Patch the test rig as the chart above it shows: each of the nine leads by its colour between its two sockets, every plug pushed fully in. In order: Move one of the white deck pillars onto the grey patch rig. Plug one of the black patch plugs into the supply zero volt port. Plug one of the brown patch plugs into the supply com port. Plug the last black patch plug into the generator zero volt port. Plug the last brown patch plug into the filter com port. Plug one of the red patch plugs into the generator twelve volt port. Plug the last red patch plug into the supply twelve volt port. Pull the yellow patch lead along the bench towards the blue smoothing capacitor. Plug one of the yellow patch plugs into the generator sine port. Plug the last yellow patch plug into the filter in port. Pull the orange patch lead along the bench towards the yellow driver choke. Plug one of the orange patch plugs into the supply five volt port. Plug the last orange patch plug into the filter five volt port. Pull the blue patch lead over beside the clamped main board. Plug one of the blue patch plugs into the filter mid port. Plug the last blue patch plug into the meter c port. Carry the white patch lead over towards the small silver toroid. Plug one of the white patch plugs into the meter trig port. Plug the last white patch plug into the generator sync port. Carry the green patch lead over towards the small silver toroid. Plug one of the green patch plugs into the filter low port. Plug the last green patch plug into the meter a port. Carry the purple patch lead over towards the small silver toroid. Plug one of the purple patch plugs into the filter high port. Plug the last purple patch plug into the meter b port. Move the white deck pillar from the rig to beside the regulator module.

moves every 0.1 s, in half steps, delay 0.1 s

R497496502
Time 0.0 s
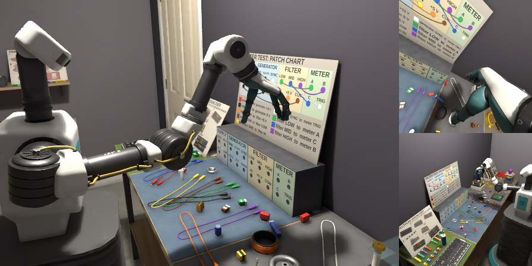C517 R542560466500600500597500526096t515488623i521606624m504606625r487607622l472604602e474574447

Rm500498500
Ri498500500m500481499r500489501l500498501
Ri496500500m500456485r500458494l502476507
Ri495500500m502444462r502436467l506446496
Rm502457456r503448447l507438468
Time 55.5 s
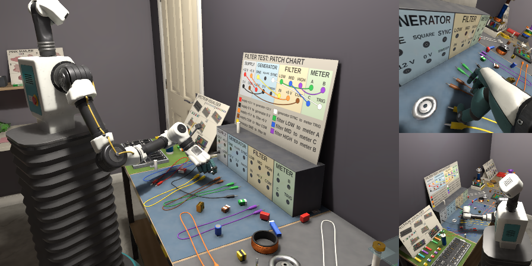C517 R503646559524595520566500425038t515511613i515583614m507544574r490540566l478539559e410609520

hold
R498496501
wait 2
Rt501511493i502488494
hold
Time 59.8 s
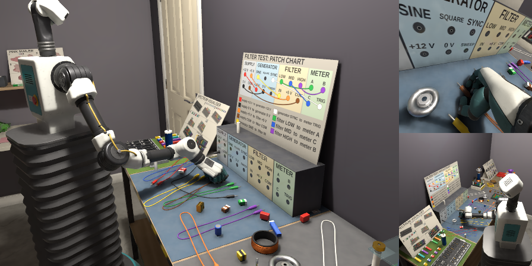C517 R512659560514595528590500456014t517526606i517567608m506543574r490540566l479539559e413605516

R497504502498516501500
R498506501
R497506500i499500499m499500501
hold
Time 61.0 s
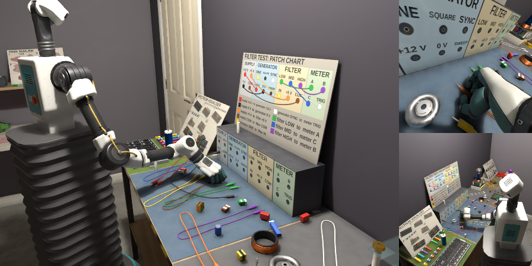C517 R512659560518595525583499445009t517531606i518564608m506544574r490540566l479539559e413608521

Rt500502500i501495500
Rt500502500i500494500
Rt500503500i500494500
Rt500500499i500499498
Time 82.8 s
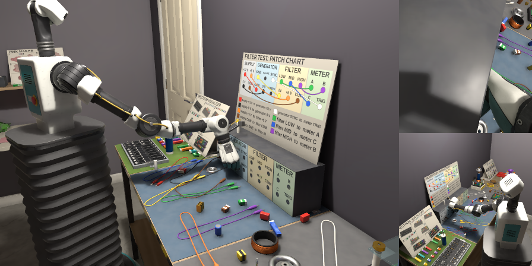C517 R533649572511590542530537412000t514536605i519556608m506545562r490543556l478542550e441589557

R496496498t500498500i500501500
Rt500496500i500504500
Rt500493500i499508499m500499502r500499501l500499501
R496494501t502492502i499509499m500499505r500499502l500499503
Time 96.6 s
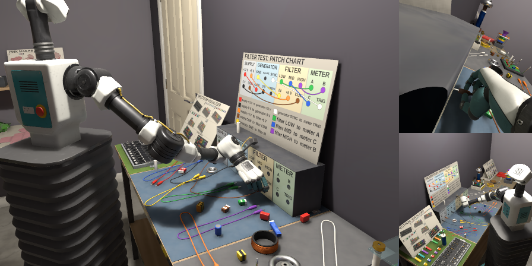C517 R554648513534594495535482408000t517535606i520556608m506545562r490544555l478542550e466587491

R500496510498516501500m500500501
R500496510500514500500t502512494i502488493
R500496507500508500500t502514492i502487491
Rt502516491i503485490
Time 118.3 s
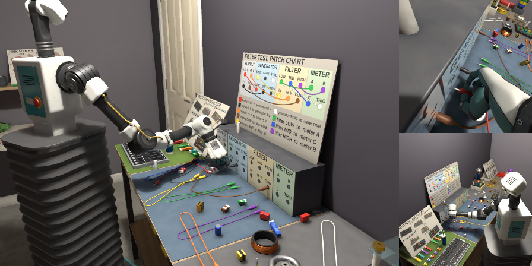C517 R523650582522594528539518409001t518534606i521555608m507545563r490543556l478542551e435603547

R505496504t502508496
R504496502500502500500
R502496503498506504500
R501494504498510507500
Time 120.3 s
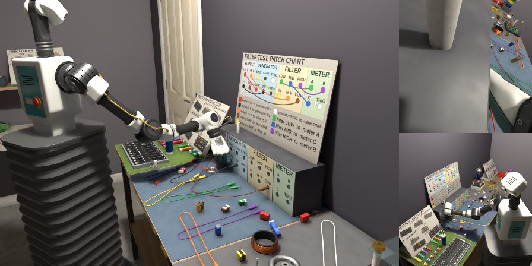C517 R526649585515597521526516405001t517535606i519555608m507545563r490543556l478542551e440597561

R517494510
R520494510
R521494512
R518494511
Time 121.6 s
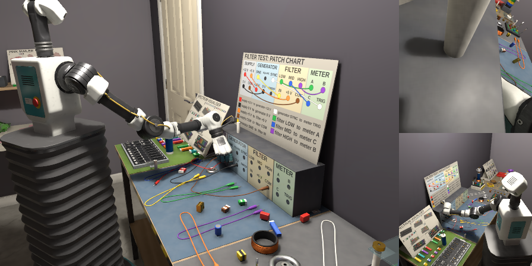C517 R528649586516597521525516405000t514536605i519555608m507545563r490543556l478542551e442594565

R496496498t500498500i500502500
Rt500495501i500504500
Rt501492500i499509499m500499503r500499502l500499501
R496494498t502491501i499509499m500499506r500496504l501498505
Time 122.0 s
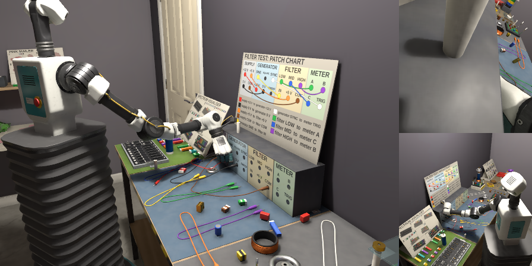C517 R528649586516597521525516405005t514532606i518559608m507545563r490543556l478542551e441595563

R493488498t503497500i499506499r500499505l500499503
R489480496500498500500t503501500i500501500m500500506r500499503l501498505
R482468493501488504500t502503500m500500505r500500506l500500503
R474460489502474509500m500499505l500500503
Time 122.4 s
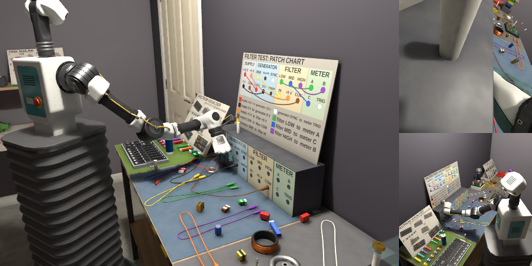C517 R527647585515597521526516405013t517528606i518566608m507544570r490541560l478540556e441595562

R470464490502458513500l500500502
R468474494503446518500r500500502
R469484498503440518500
R468488501502438516500l500500501
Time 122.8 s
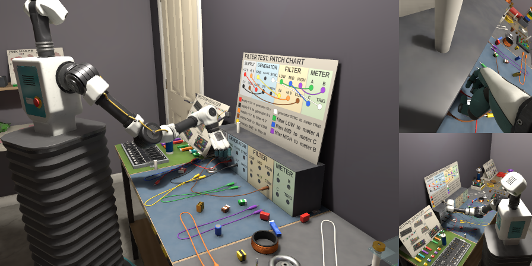C517 R521641584499597524551521417010t517529606i518565608m507543574r490540565l478540558e440598550

R468490504502438516500
R469490505501438514500
R466492505501438514500l501499501
R465494503500438513500
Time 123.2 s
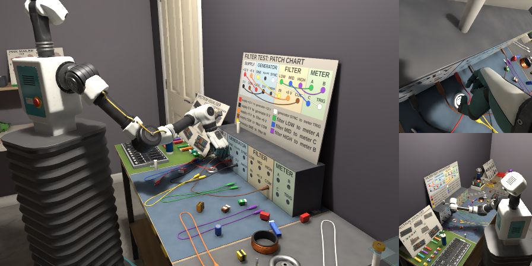C517 R515640584479596520579529445011t517529606i518565608m507543574r490540566l478540559e441598539

R465494503501438512500
R465496503502438513500
R464496502504440512500
R461496501504440512500
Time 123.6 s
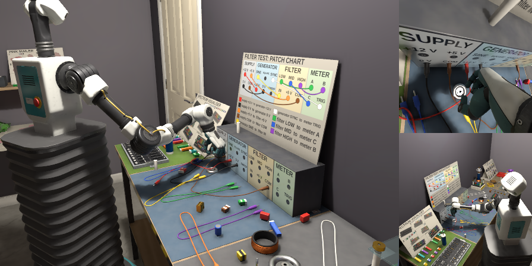C517 R507639585464593508591537483011t517529606i518565608m507543574r490540566l479539560e441595531

R460496500506438511500
R460496500506438511500
R459498498507438512500
R459498498508438511500
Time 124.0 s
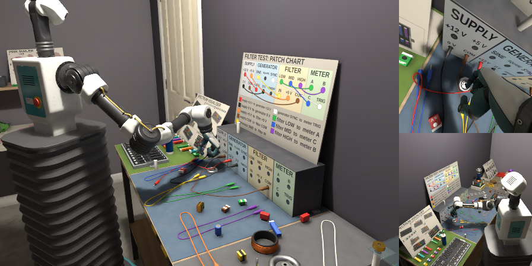C517 R499639584457590494587543523011t517529606i518565608m507543574r490540566l479539560e443591522

R458498497510438513500
R458498494510440513500
R457498492512442513500
R454500489512440513500
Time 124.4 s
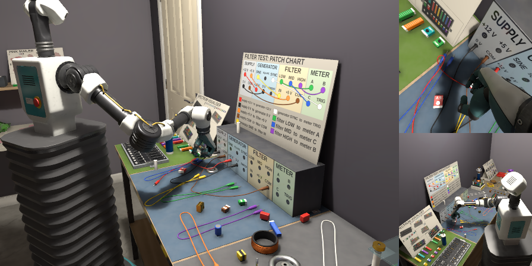C517 R491639582454587481566547559011t517529606i518565608m507543574r490540566l479539560e445586516

R453500487512440513500
R450500487513438510500
R452500486513440510500
R449502485513440510500
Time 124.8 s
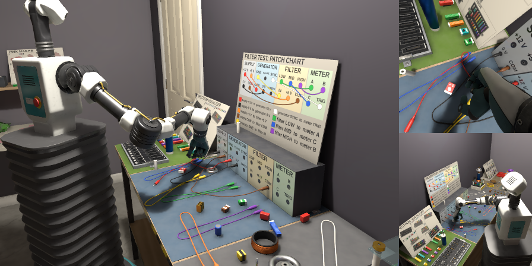C517 R482640579458586470532545584011t517529606i518565608m507543574r490540566l479539560e446581511

R450502482513440510500
R450502482513438510500
R450502482514438509500
R449502481514440509500
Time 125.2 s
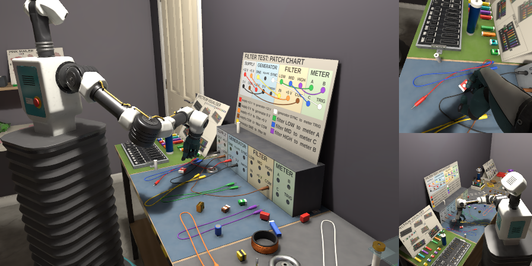C517 R473641575467586461491538592011t517529606i518565608m507543574r490540566l479539560e446579509

R449502481514440509500
R451502481516440511500
R451504481518440511500
R451504481518442511500
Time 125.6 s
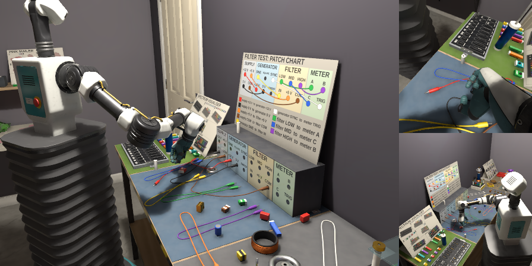C517 R463642571478589459451526583011t517529606i518565608m507543574r490540566l479539560e445579507

R451506481518442511500
R454506482520444513500
R457508482520446513500
R461512484520450513500
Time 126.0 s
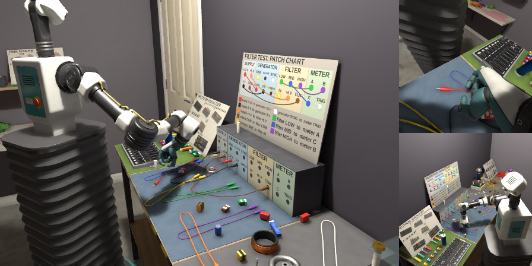C517 R455644567486593465421511560011t517529606i518565608m507543574r490540566l479539560e443581506

R467518489517458510500
R475520493513470508500
R486512498
R494504499
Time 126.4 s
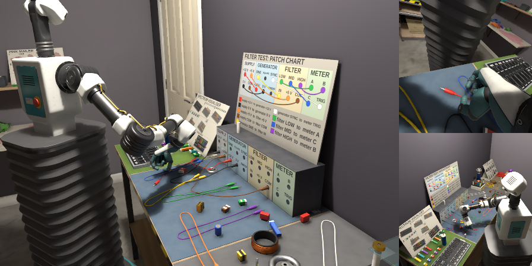C517 R449648565488595472408500538011t517529606i518565608m507543574r490540566l479539560e439586507

hold
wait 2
R500496503500498500500
R498498501
R494506492
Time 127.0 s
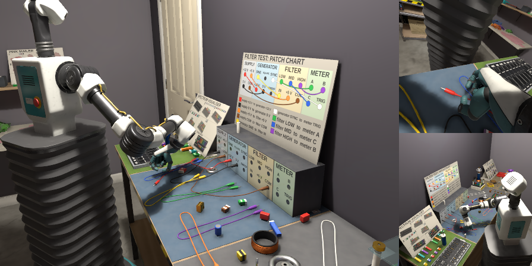C517 R449648565488595472407499537011t517529606i518565608m507543574r490540566l479539560e438587507

R489516481
R485528469497498500500
R484534465
R486536471
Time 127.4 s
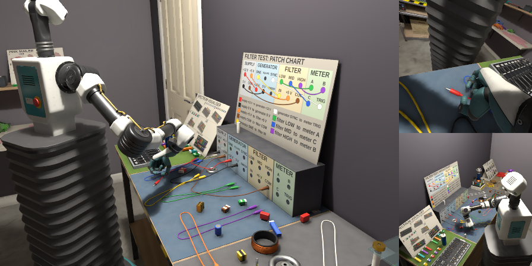C517 R447653561488595471407500536011t517529606i518565608m507543574r490540566l479539560e437587505

R491532482
R495526494
R497518500
R498510501
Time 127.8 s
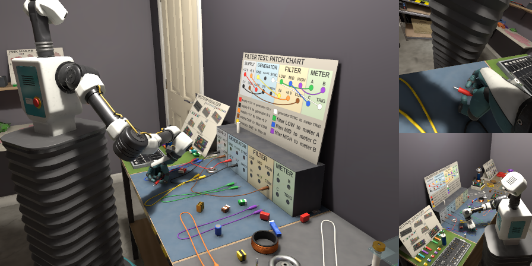C517 R445659557488595471407500536011t517529606i518565608m507543574r490540566l479539560e433589503

R498504501
hold
hold
Rt499504501i500496501
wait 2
Rt499503500i500495500
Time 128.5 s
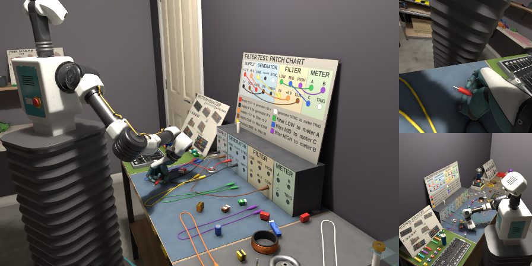C517 R445659557489595471407500536007t518531606i518563608m507543574r490540566l479539560e433590504

hold
Rt500498500i501495500
Ri501496501
Ri500496501
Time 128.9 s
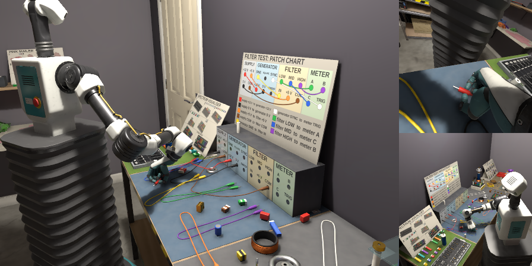C517 R445659557489595471407500536003t518533605i518559607m507543574r490540566l479539560e433590504

Rt500501500i499500500
Rt500504499i500499499m500500498r500500498l500500498
Rt500507498i500498498m500500497r500500497
Rt500505499m500500497l501500497
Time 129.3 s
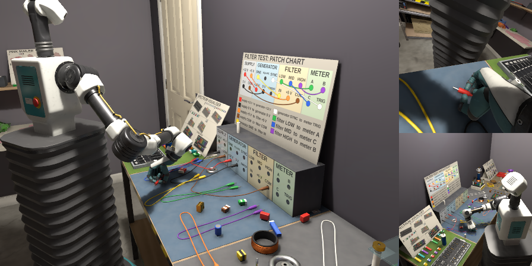C517 R445659557489595471407500536003t518532605i519557607m507543574r490540566l479539559e433590504

Rt500504499i501495499m500500497r500500497l501501497
Rm500500497r500500497
hold
Rt500504499m500500497r500500497l500500498
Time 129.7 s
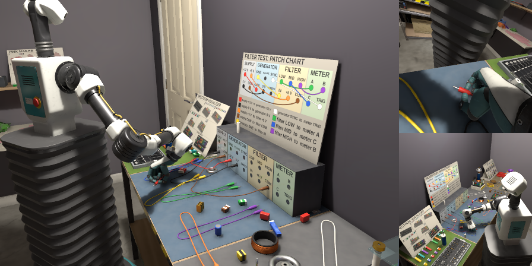C517 R445659557488595471407500536001t518535605i519557606m507543570r490540562l479540556e433590504

hold
Rt500506497i501493497m500500497r500500497l500500498
R498494501t500512494i502488494m500501498r500501498l500501498
R498486501t501517491i503483490m500501498
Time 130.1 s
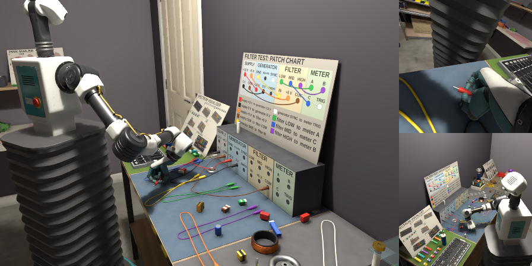C517 R445659557488595471407500536000t519535605i519557607m507543566r491540559l479540553e433590504

R500478503500498500500t501516492i503485491m500501498r499501499
R500470503500500500500t501513494i502488494m500501498r499501498l500501499
R502454506498508501500t500508496i501492496m500501498l500501498
R506438508494518502500
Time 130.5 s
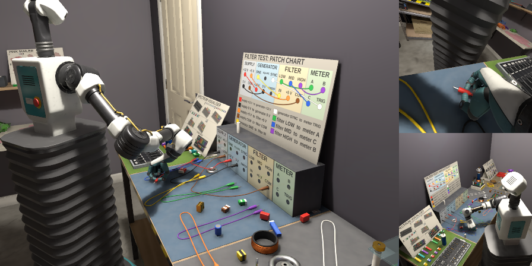C517 R445655557488595471407500536000t518535606i520556607m507545563r490541557l478541552e435587503

R512424513486530508500t501509496i501490495r500502499
R515418516476540515500t502511494i503489493
R517420520469546518500t502513493i503487492
R518426521466544518500t502515492i503485491
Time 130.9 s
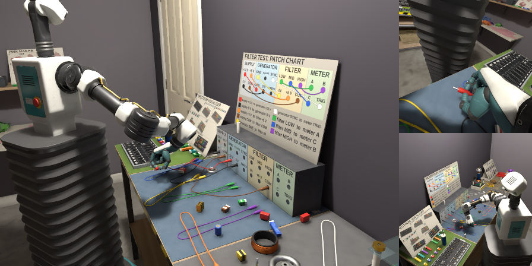C517 R447641560476590464417500555001t518535606i519556608m507545563r490543556l478542550e445572501

R523436525471534511500i503486491
R530446530480526503500t501510495i502491494m500500499
R536448538478532494500t501508496i501492495
R539446543474542489500
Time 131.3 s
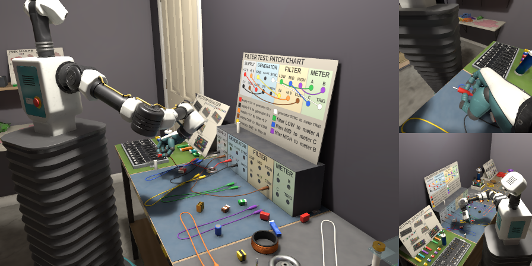C517 R452628564461581456432507573001t518535606i519556608m507545562r490543556l478542550e450568504

R541448545470548487500
R538454541472550489500
R534460539473552490500
R533462541474554489500
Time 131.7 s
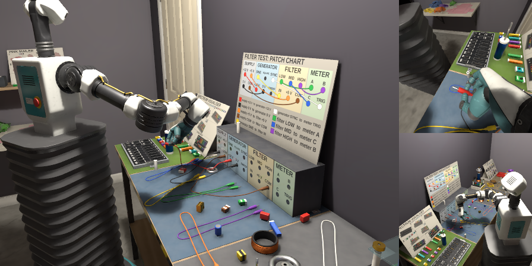C517 R460619573453575455460527587001t518535606i519556608m507545562r490543556l478542550e453565507

R531466539476554491500
R531468539477554489500
R536472538480556490500
R536476538482556489500
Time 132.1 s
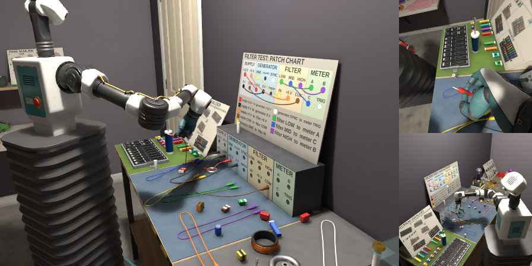C517 R467612581442572462496544590001t518535606i519556608m507545562r490543556l478542550e454563509

R537482537483556490500
R537488540484556489500
R539494539486558488500
R540500537485558486500t501511495i502490494m500500501l500500501
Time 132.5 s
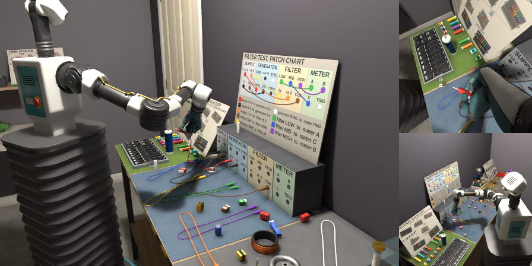C517 R474610589435573478533553579001t518535606i519556608m507545562r490543556l478542550e455565511

R542506536486558485500t502513494i503488493
R542512536488556484500t502515492i503486491
R541518532490556483500t502516491i503485490
R539520529490556483500t502518490i504483489
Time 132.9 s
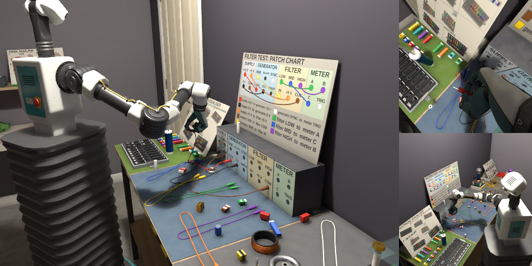C517 R483612596438578497564554554000t518535606i519556608m507545563r490543556l478542551e453574516

R536522525488558484500t503519489i504482488
R534522522489558486500
R531524519492558486500
R526522515492558486500
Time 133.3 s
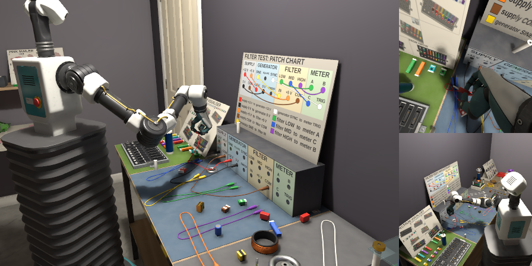C517 R491617602448584514585549520000t518536606i519556608m507545563r490543556l478542551e449586526

R524522512493558488500
R520520510492558489500
R518518507492558489500
R515518506493558488500
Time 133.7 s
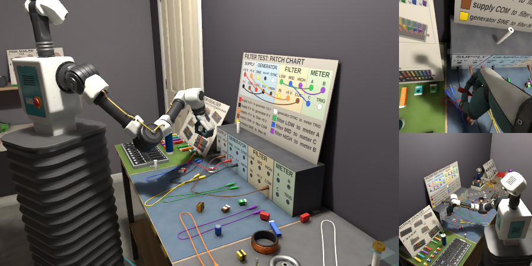C517 R497621605464589528589542483000t518536606i519556608m507545563r490543556l478542551e443595536

R512516506493558488500
R508516504495558486500
R505514504495558486500
R504516505495558486500
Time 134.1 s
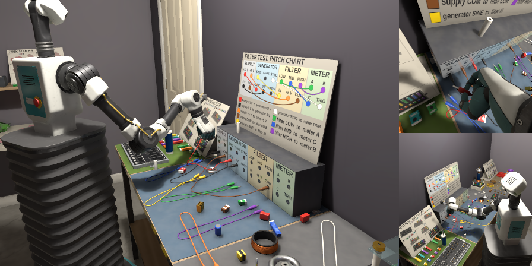C517 R501625606485592535578533447000t518536606i519556608m507545563r490543556l478542551e436602547

R503512508494558485500
R503514510494556482500
R505516514494552482500t502516490i504484489
R509520516494546482500t501514492i503485490
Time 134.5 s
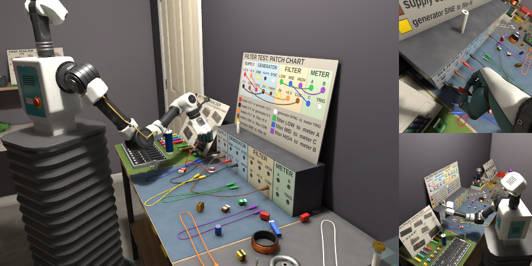C517 R503629607508594533554524420000t518536606i519556608m507545563r490543556l478542551e430605559

R517522517495532486500i503486491
R522524516497518492500t500509495i502490494m500500499l500500499
R514514509t500508496i501491495
hold
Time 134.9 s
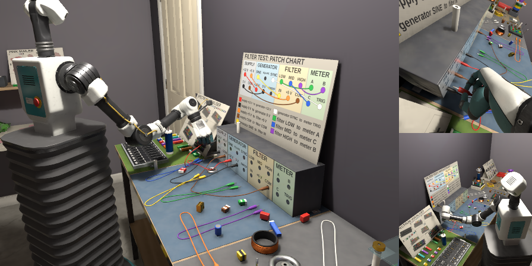C517 R508634611521594528539518410000t518535606i519556608m507545562r490543556l478542551e427604569

R497496500l501500500
hold
hold
R500496500499500498500
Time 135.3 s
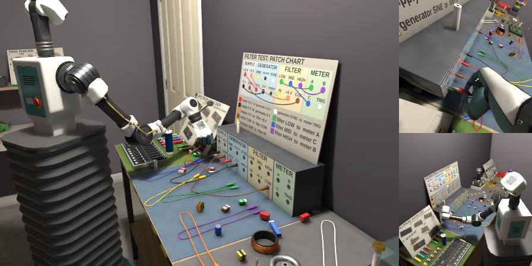C517 R508634611522594528539518410001t518535606i519556608m507545562r490543556l478542550e427604570

R506496501
R510496500
R512496499
R508496501
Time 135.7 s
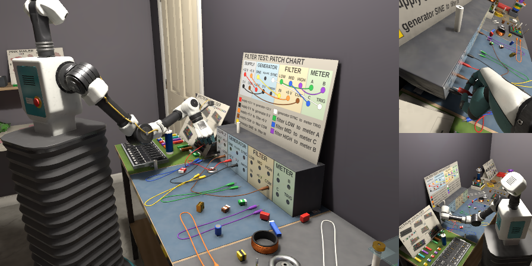C517 R509634611522594527539517410001t518535606i519556608m507545562r490543556l478542550e428603571

R507496502
R504496502
R504496502
R502496503
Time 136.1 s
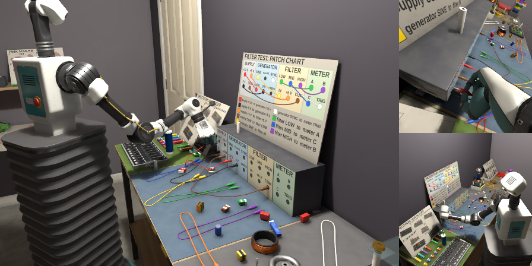C517 R511634611522594527539517410001t518535606i519556608m507545562r490543556l478542550e429602571

R501496502501502502500
R500494503
R500494503500504503500
R501496504
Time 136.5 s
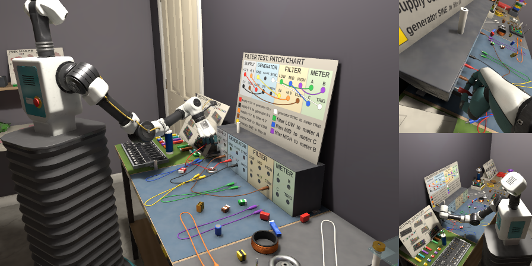C517 R512634612521594527538518409001t518535606i519556608m507545562r490543556l478542550e430601572

R502496503498502501500t501509496m500500501
Rt501511495i502489493
Rt502513494i503487492
R501496502500500500500t502515492i502485490
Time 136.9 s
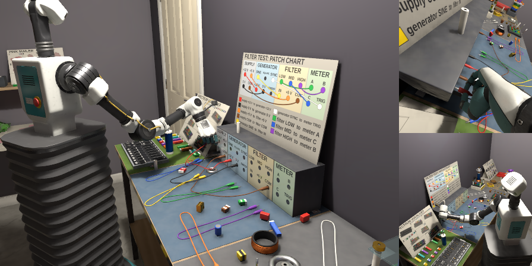C517 R512634612521594526536517408001t518535606i522556608m507545562r490543556l478542550e430600574

R498496501t502516491i500482487
R496496501t503517490i503482487
hold
hold
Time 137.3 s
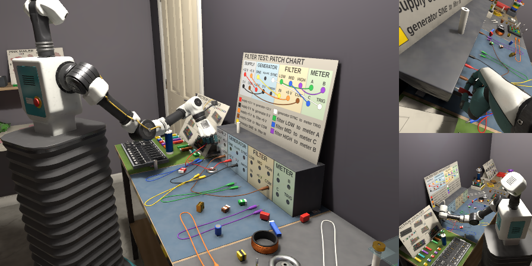C517 R512634612521594526536517408000t517536606i519556608m507545563r490543556l478542550e430600574

hold
hold
R500496500500498500500t503515492i503485490
R504496502t502510495i502489493m500500498r500501499l500501499
R508494504t502508496i502490494m500500499r500500499
